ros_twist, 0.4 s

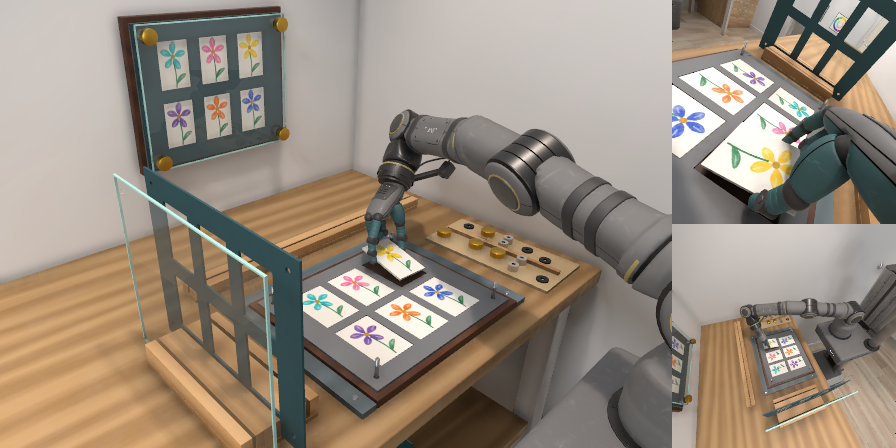R 535 -48 46, -28 7 -96, -1 100 8, 41, tips 13 2 104, 13 74 105, 5 37 53. Base. Camera 7 580 511, 64 -62 -45, -68 -73 2

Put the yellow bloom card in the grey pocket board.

twist: {linear: {x: -0.006, y: -0.004, z: -0.017}, angular: {x: 0.01, y: 0.05, z: 0.00}}
gripper: {position: 0.025}
thumb: {thumb_x: 0.000, thumb_y: 0.000, thumb_z: 0.000}
index: {index_x: 0.000, index_y: 0.000, index_z: 0.000}
middle: {middle_x: 0.000, middle_y: 0.000, middle_z: 0.000}
cmd_vel: {linear: {x: 0.000, y: 0.000}, angular: {z: 0.000}}
